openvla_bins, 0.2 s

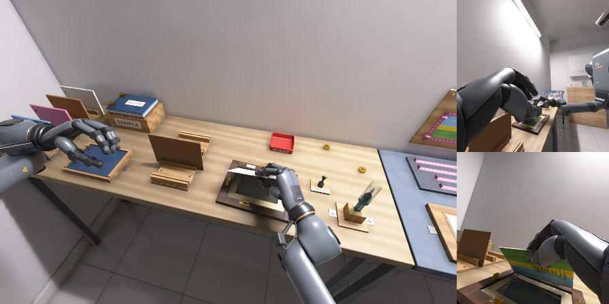R 93 69 616, -57 -15 81, 12 -99 -11, 0, tips 17 40 123, 24 52 125, 6 52 124, -13 51 120. L -283 7 481, 78 63 5, -62 76 20, 24, tips 17 -26 124, 25 -67 124, 6 -67 124, -14 -67 121. Base. Head 0 45. Camera 1435, 0 -71 -70

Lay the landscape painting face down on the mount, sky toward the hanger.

125 128 130 128 128 128 0 128 128 128 128 128 128 128 128 128 128 128 128 128 128 128 128 128 128 65 128 128 128 128 128 128 128 128 128 128 128 128 128 128 128 128 128
